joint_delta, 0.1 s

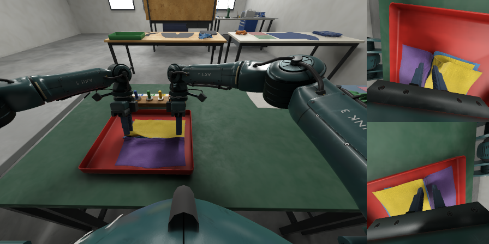R joints 98 1 -110 59 -54 91 -36, 462 18 61, -38 0 -92, -92 1 38, 22. L joints 93 38 -99 80 -72 101 132, 464 218 60, -38 1 -93, 93 -1 -38, 22. Torso joints 318. Base. Head 0 43. Camera 112 0 431, 73 0 -68, 0 -100 0

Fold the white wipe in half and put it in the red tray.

R528517504539489485519500 L520512508528492494517500 B500500500
